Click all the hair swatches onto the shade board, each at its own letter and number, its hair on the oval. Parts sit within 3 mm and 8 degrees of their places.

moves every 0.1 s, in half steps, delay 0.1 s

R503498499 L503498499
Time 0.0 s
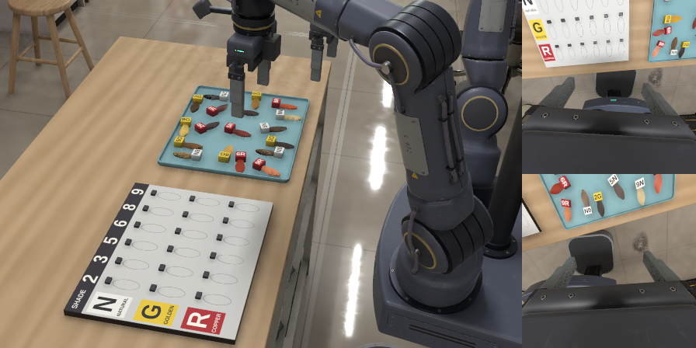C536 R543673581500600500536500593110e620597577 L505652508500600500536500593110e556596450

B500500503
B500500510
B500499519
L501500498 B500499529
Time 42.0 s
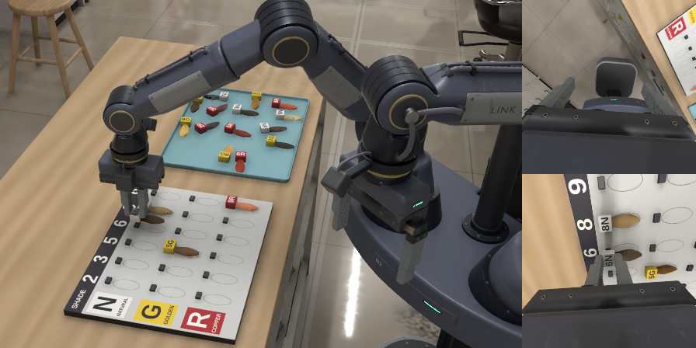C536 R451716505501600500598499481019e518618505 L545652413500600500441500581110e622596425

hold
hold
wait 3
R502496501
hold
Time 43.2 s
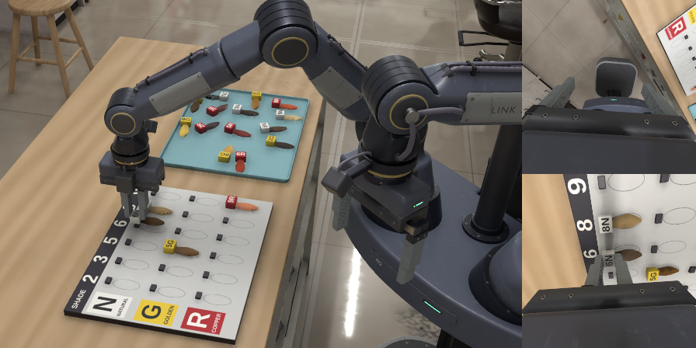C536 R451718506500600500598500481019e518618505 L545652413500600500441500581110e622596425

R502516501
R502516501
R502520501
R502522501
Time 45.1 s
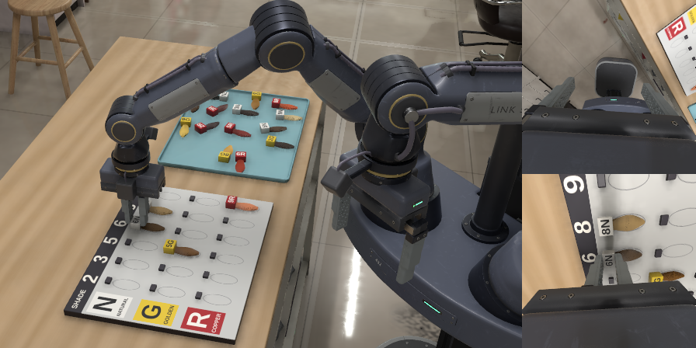C536 R451721506500600500598500481031e517619504 L544652413500600500441500581110e622596425

hold
hold
hold
R503488499500500500504
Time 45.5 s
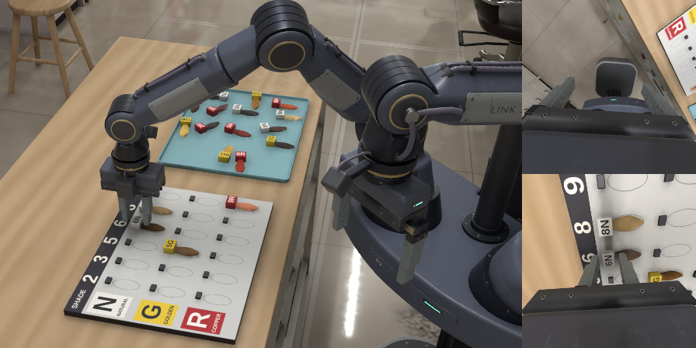C536 R451720506500600500598500481032e517619504 L544652413500600500441500581110e622596425

R502478501
R508472509499496502500
R517474518500490500500
R532476536500480500500
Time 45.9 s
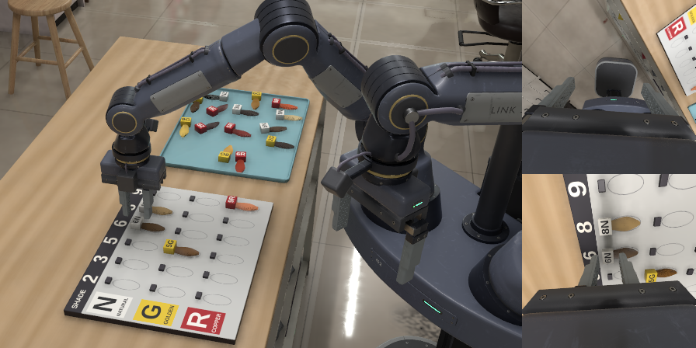C536 R452716507500600500599500484036e519616507 L545652413500600500441500581110e622596425

R547476554500470500500
R564478574500460500500
R576482589500452500500
R582488595500450500500
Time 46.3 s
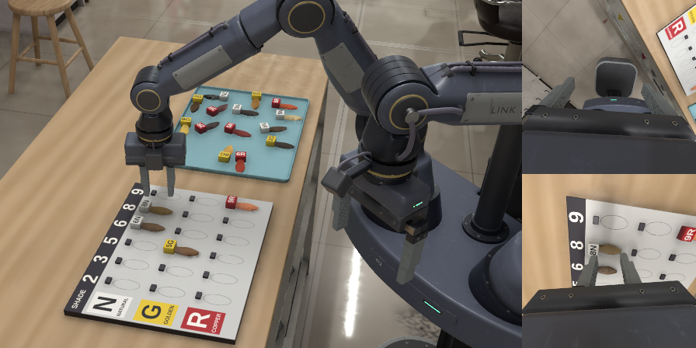C536 R464711522500600500599500513036e528606519 L545652413500600500441500581110e622596425

R585492598500448500500
R583496597501446498500
R585498600503444499500
R585498598502446501500
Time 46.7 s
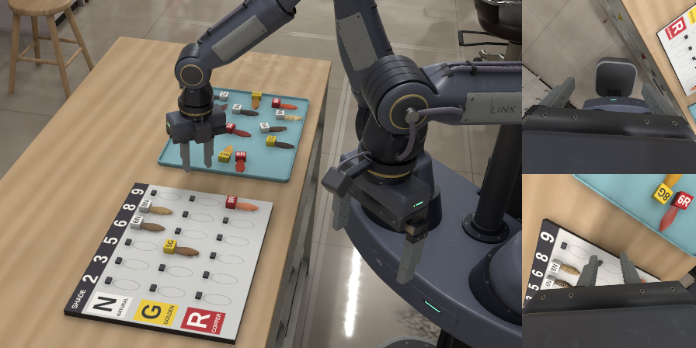C536 R482711543500600500587500550036e540599538 L544652413500600500441500581110e622596425

R587498599500446500500
R585502598501446498500
R585506600501446498500
R583510597503446499500
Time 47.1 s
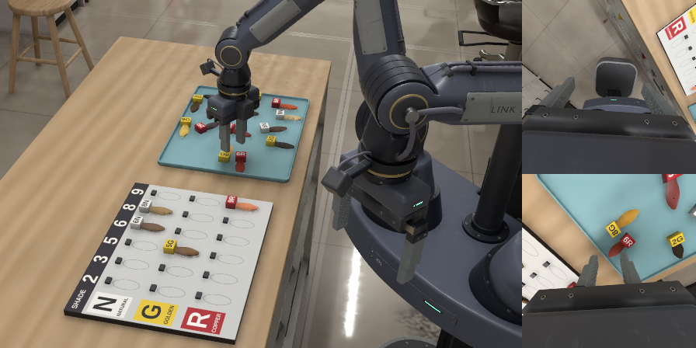C536 R500711564500600499560500580036e554597553 L545652413500600500441500581110e622596425

R581514592502448501500
R569514578500456500500
R555514563501464498500
R538512544503474499500
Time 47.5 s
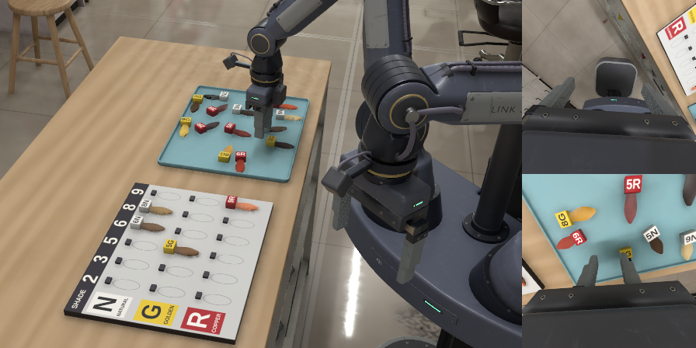C536 R515714581500600500531500595036e560597556 L545652413500600500441500581110e622596425

R525508527502486501500
R512502515500494500500
hold
hold
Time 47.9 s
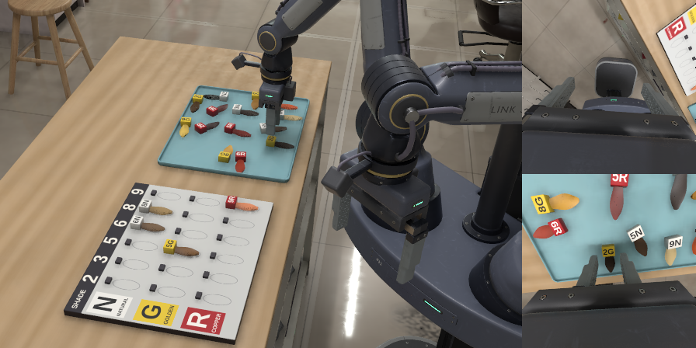C536 R518716585500600500525500597036e559597555 L544652413500600500441500581110e622596425

hold
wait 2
R501500498
R501502498
hold
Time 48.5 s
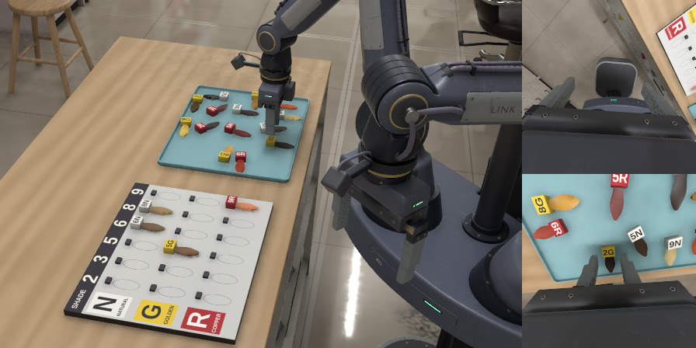C536 R518716584500600500525500597036e558597555 L544652413500600500441500581110e622596425

hold
hold
R503512499
R501528498e430508464
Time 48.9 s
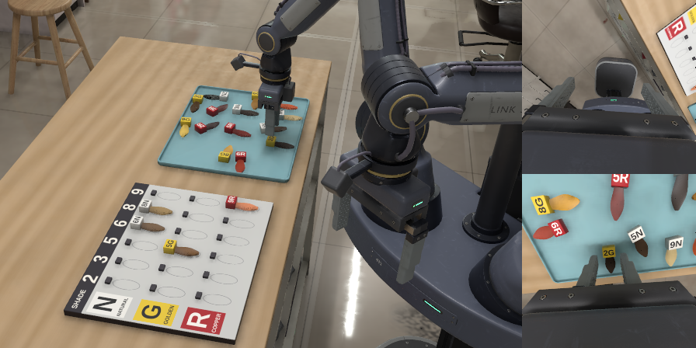C536 R518717584500600500525500597036e555597554 L545652413500600500441500581110e622596425

R500534500e420512463
R501532503
R504524501
R504514501
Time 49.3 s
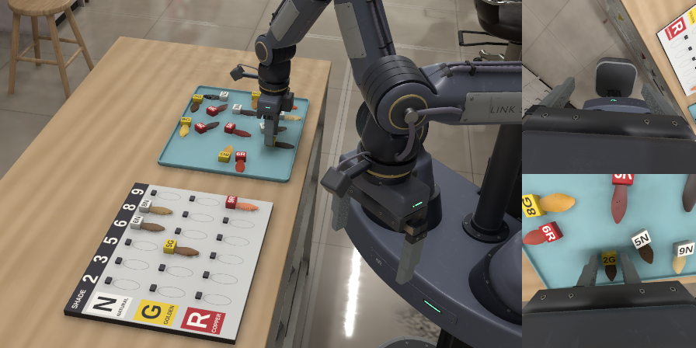C536 R517724584500600500525500597036e542600549 L544652413500600500441500581110e622596425

R503506499
hold
hold
R502498501500498500464
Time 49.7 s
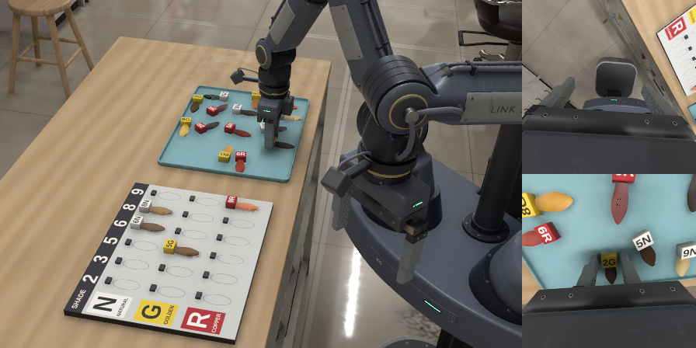C536 R517725584500600500525500597036e540600549 L544652413500600500441500581110e622596425

hold
hold
hold
hold
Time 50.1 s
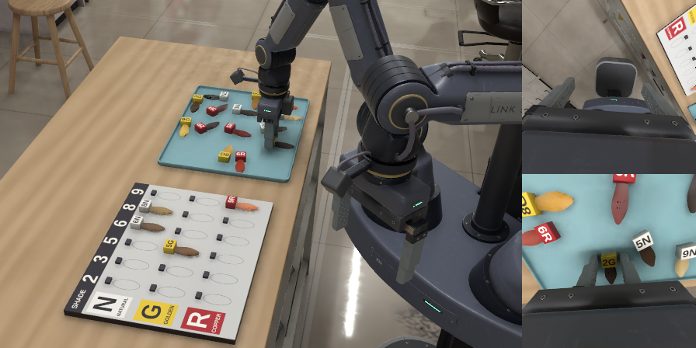C536 R517725584500600500524500597024e540600549 L544652413500600500441500581110e622596425

hold
hold
hold
R502480501
R501464498
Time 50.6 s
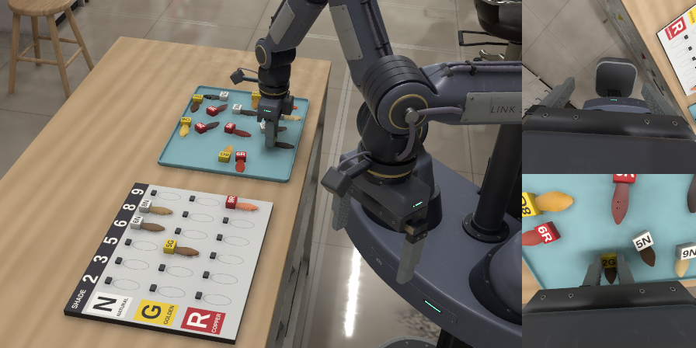C536 R517723584500600500524500597023e542599549 L544652413500600500441500581110e622596425

R499460489
R495462477
R483464456e596496560
R475468437
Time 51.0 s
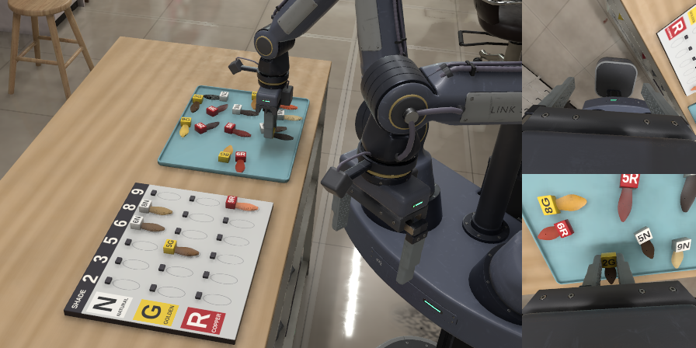C536 R515715579500600500524500597023e560597557 L545652413500600500441500581110e622596425

R463470414
R456476397500500500500
R451482387500498500500
R451488382
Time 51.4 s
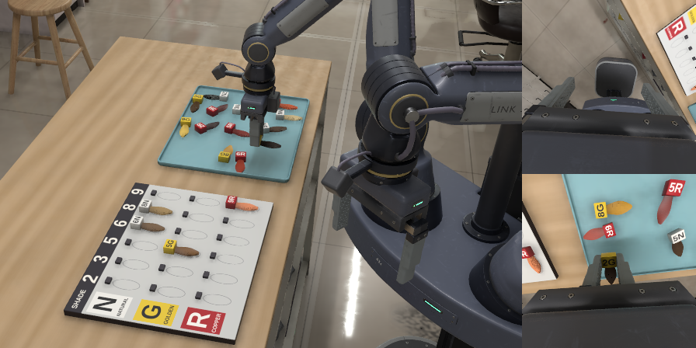C536 R506710558501600501523499597023e562597558 L544652413500600500441500581110e622596425

R450494380
R450498380497498501500
R451500382
R450498380
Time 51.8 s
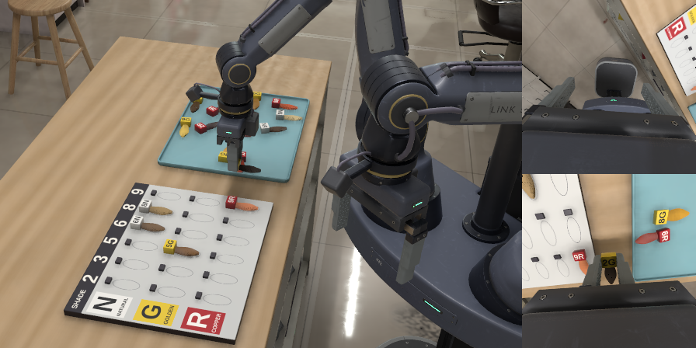C536 R495710533500600501522499598023e549597547 L544652413500600500441500581110e622596425

R449498382
R448498379499498502500
R448500379
R450500380
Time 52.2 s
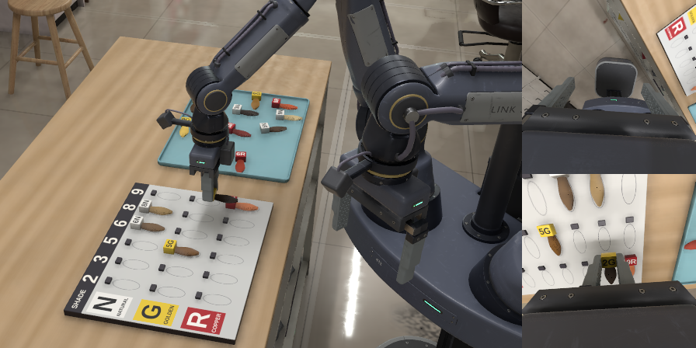C536 R483710507500600501521499598023e538599530 L544652413500600500441500581110e622596425

R449498382498498499500
R450498384
R450504386
R453510389499498502500
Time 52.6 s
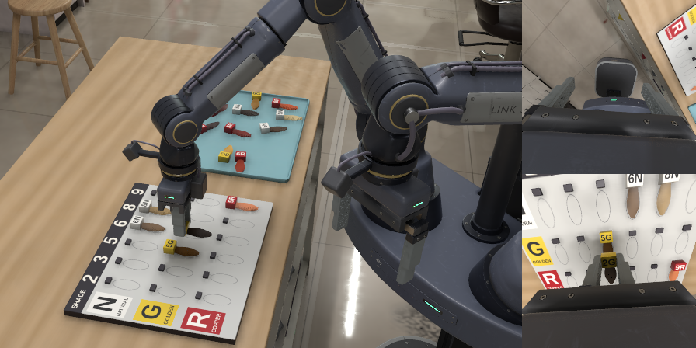C536 R472710482501600500520499598023e528607513 L545652413500600500441500581110e622596425

R462516407
R470520427
R479524451
R486522472
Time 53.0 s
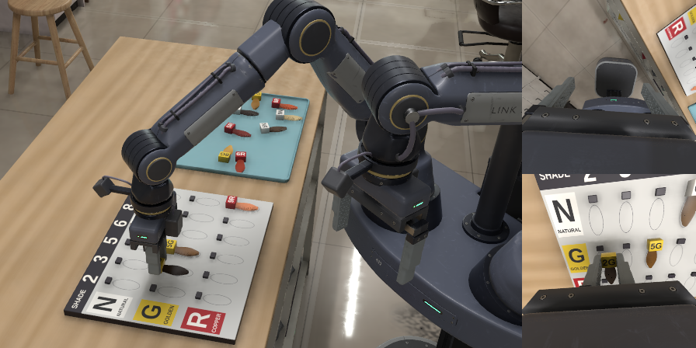C536 R465715465500600501519499598023e522616501 L545652413500600500441500581110e622596425

R494518487e492518480
R499512497e497510489
Re497504495
hold
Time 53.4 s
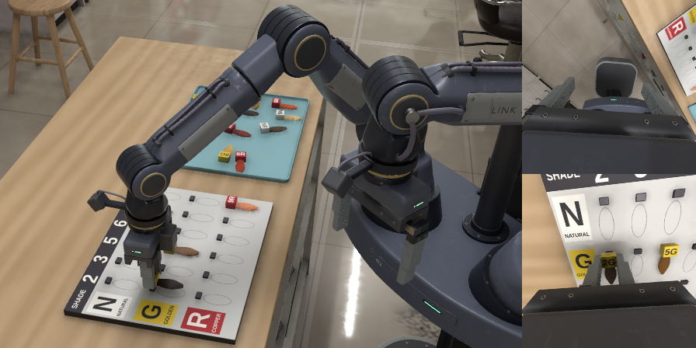C536 R464718463500600500519500598023e521618498 L545652413500600500441500581110e622596425

hold
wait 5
R503506503
R503514503
R502518501
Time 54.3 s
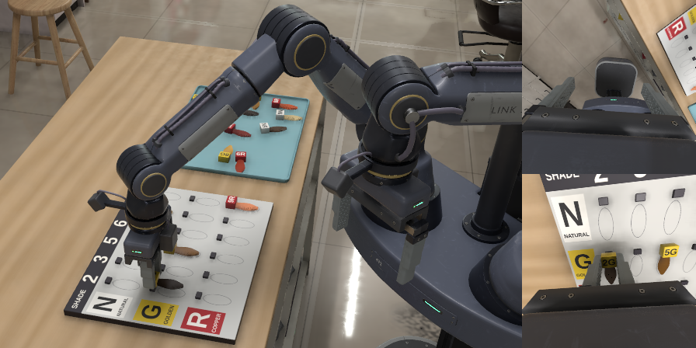C536 R464719464500600500519500598023e521619498 L545652413500600500441500581110e622596425

R500516500
R502516501
R501518503
R501520503
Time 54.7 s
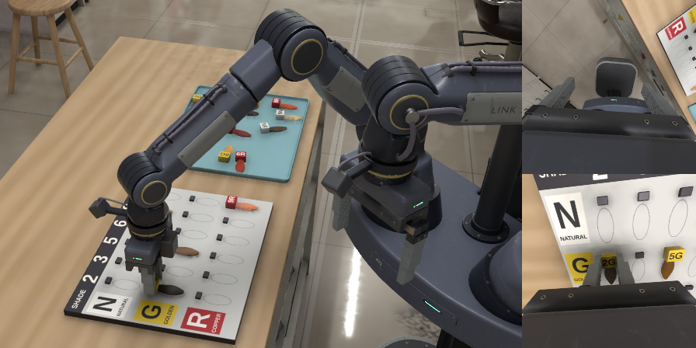C536 R464722463500600500519500598023e520620497 L545652413500600500441500581110e622596425

R503526503
hold
R503528503
hold
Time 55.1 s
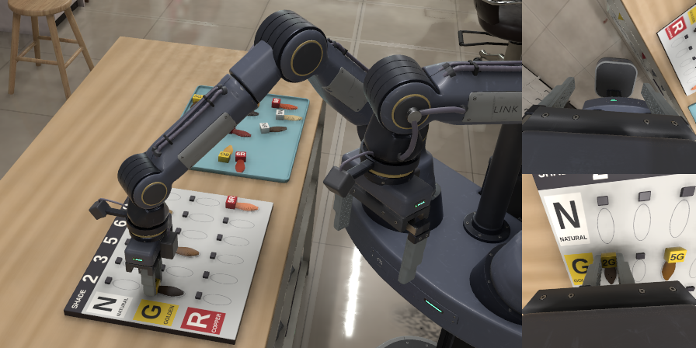C536 R464722463500600500519500598023e519620497 L545652413500600500441500581110e622596425

hold
R503510503
R503498503
R503494503
hold
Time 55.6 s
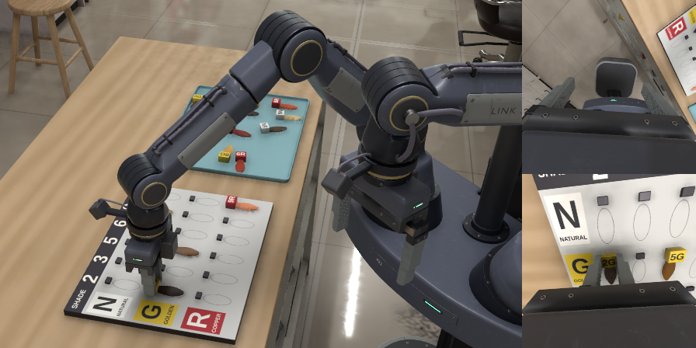C536 R464722463500600500519500598023e520620497 L544652413501600500441500581110e622596425

hold
hold
R503494503500500500513
hold
hold
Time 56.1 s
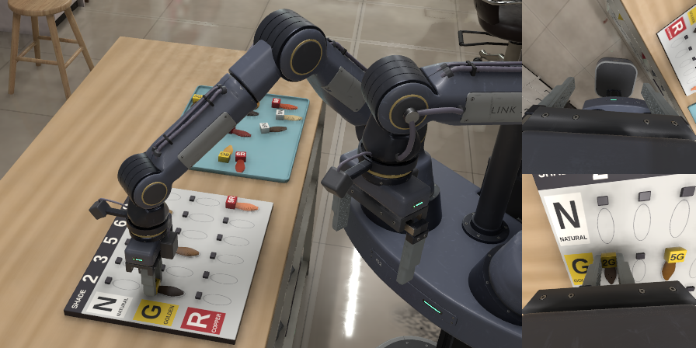C536 R464722463500600500519500598023e520620497 L544652413500600500441500581110e622596425

hold
hold
hold
hold
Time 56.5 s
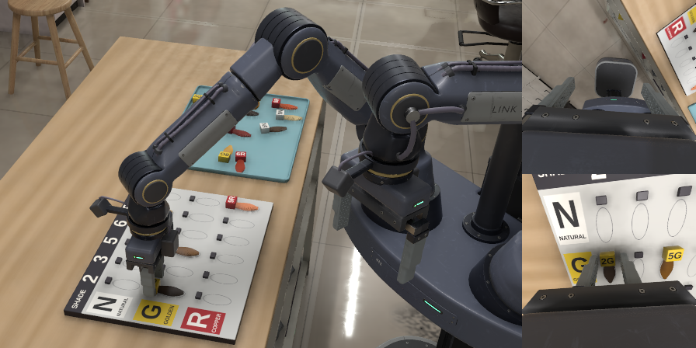C536 R464722464500600500519500598036e520619498 L545652413500600500441500581110e622596425

hold
hold
R502486501
R502474501
R503468511
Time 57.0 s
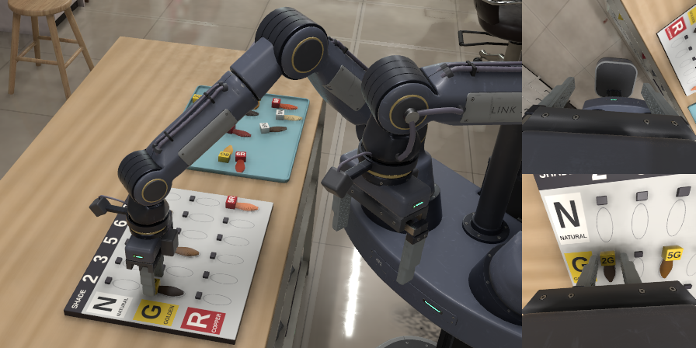C536 R464719464500600500519500598036e521618498 L545652413500600500441500581110e622596425

R506470525
R513474549500502500500
R518476571500504500500
R523478596500504500500
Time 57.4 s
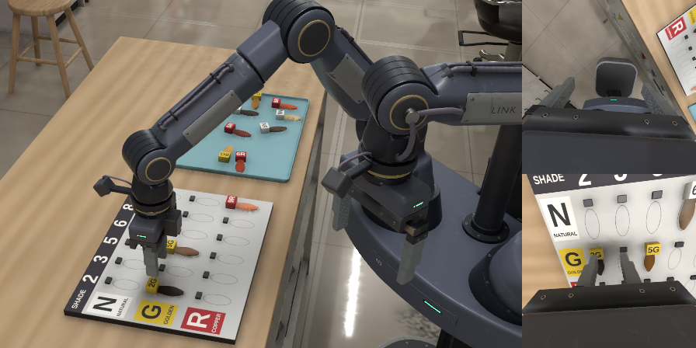C536 R466714473500600500521500598036e524612505 L545652413500600500441500581110e622596425

R526480618500504500500
R529486628500506500500
R530492632501506498500
R530496630501506498500
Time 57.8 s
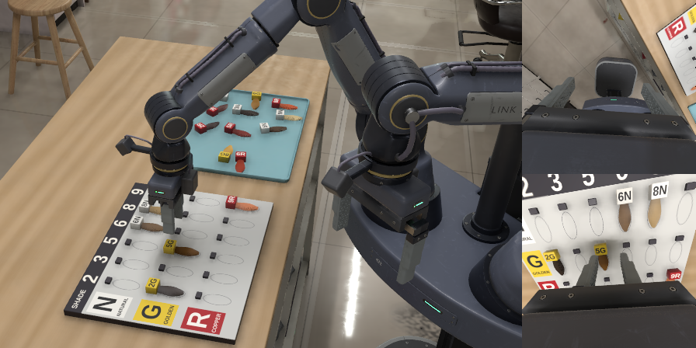C536 R472711500500600500524500597036e530604522 L545652413500600500441500581110e622596425

R530498632502506501500
R532498633502506501500
R530498630500506500500
R530498632500506500500
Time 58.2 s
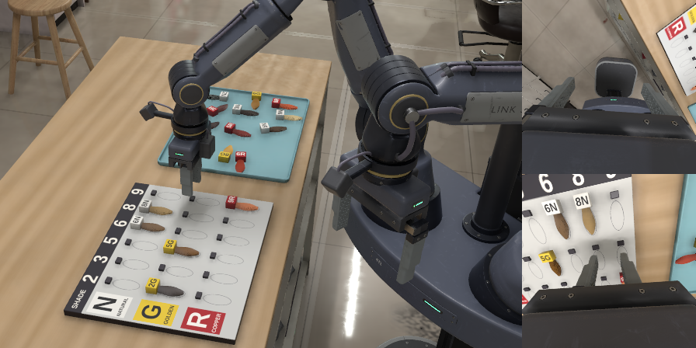C536 R478711528500600500529500596036e536600536 L545652413500600500441500581110e622596425

R530498632501506498500
R530498630503506499500
R530500630502506501500
R531502628500506500500
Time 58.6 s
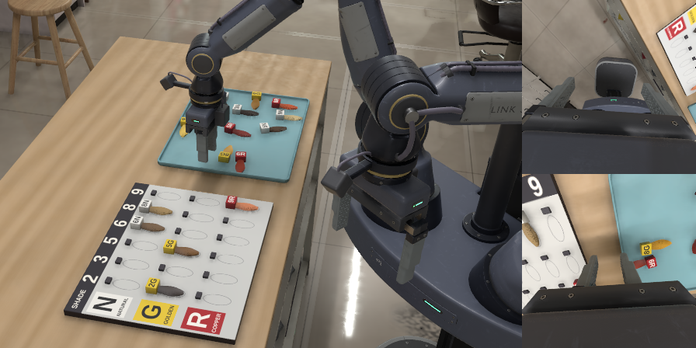C536 R484711556500600500533500594036e541599546 L544652413500600500441500581110e622596425

R530504632500506500500
R529508628502504501500
R529514621502504501500
R526516606500504500500
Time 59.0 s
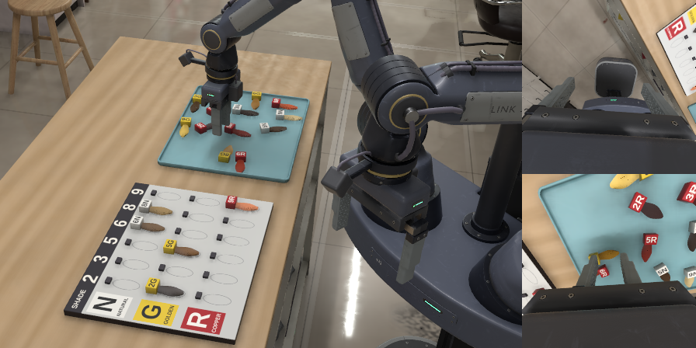C536 R490713583500600500536500593036e538602550 L544652413500600500441500581110e622596425

R520514585500504500500
R514510558
R509506537502502501500
R505502516
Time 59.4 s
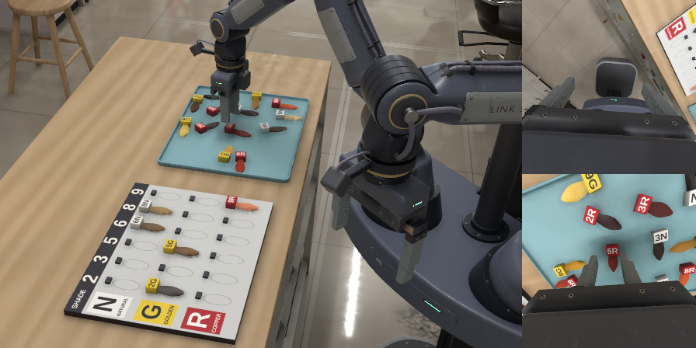C536 R493715597500600500539500592036e533605553 L544652413500600500441500581110e622596425

hold
hold
hold
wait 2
R503498497
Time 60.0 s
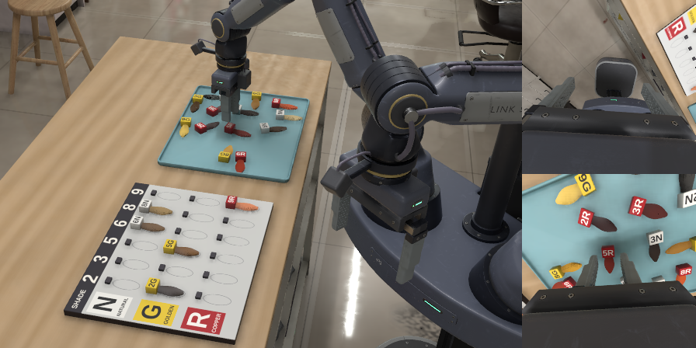C536 R493716598500600500539500592036e533606554 L544652413500600500441500581110e622596425

hold
hold
hold
R502512501500502500500
R502528501
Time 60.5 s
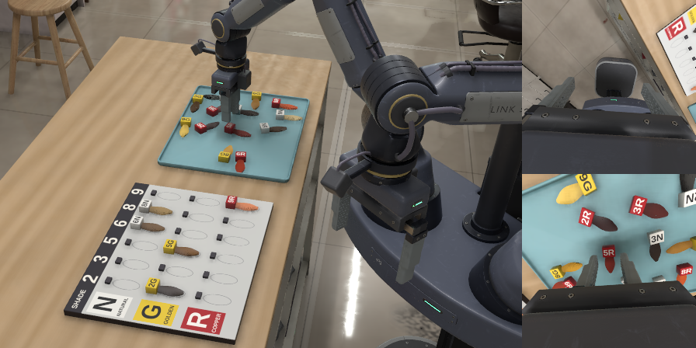C536 R493716597500600500539500592036e532606554 L544652413500600500441500581110e622596425

R503534499500502500500
R503530499500502500500
R503522499
R502514501
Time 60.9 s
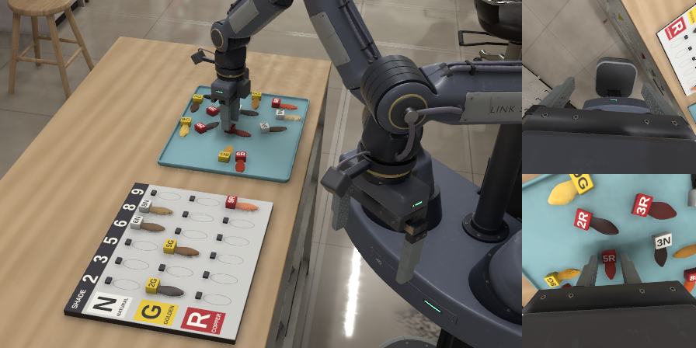C536 R493723597500600500540500591036e528609554 L544652413500600500441500581110e622596425

R502506501
hold
hold
R503498499500500500464
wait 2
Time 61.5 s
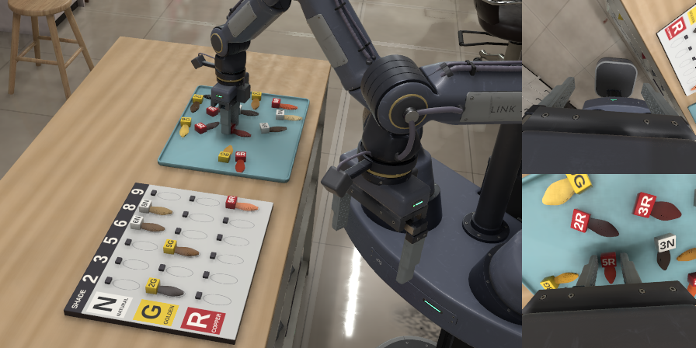C536 R493724597500600500540500591036e527610555 L544652413500600500441500581110e622596425

hold
hold
hold
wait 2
R502482501
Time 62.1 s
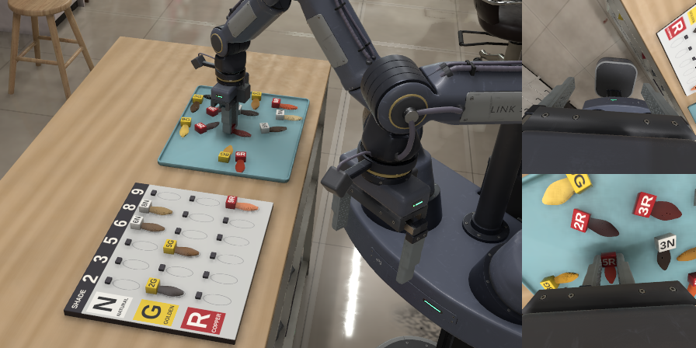C536 R493724597500600500540500591023e527610555 L544652413500600500441500581110e622596425

R503464499
R502458488
R503460473500498500500
R501464448500496500500
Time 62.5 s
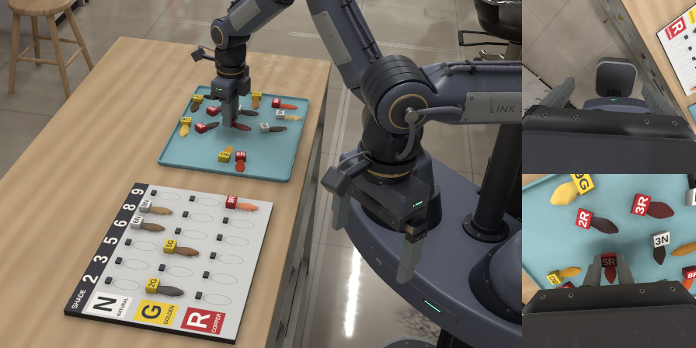C536 R493718596500600500540500592023e533605553 L544652413500600500441500581110e622596425

R498464423500496500500
R499470396500494500500
R499476377500492500500
R498482367500492500500
